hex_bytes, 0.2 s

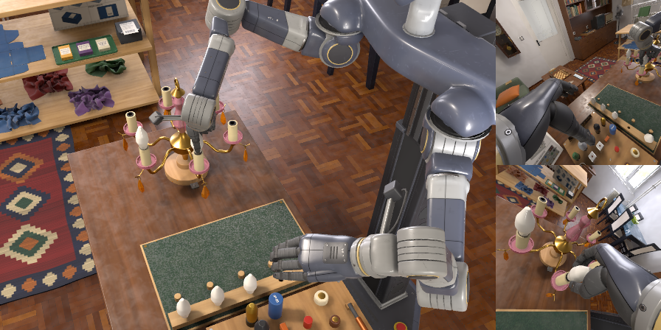R -135 975 1033, 0 100 0, -10 0 100, 27, tips 14 25 124, 24 67 125, 6 67 125, -10 43 56, -22 42 50. L 112 786 537, -13 91 40, 98 16 -6, 96, tips 15 12 123, 21 -106 124, 4 -106 125, -13 -107 122, -28 -104 102. Base. Camera 1217, 0 72 70, 100 0 0

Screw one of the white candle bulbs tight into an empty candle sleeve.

7FC7FA7FC7EC80B828B1A7F17908108028438077FB844810800800800800800800807801800800800800000800800800800800800800800800800800800800800800800800800
